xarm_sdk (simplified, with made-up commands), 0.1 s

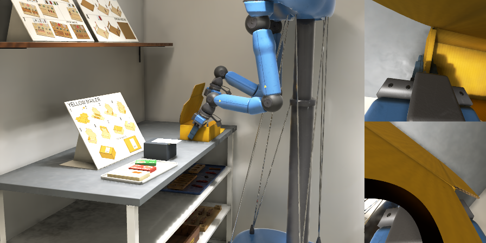R 403 -73 130, 32 12 -94, 69 -71 15, 0. L 419 146 27, 51 0 -86, 0 -100 0, 13. Base. Camera -305 2378 492, 32 -93 -16, -94 -33 0
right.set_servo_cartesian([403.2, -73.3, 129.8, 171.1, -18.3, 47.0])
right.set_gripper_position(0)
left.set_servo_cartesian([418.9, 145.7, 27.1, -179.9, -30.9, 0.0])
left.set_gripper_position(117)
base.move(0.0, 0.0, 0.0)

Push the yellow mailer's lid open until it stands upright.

right.set_servo_cartesian([409.4, -68.7, 130.1, 171.3, -21.6, 38.9])
left.set_servo_cartesian([418.0, 146.1, 22.7, -179.9, -32.1, 0.2])
left.set_gripper_position(36)
base.move(-0.1, 0.0, 0.0)
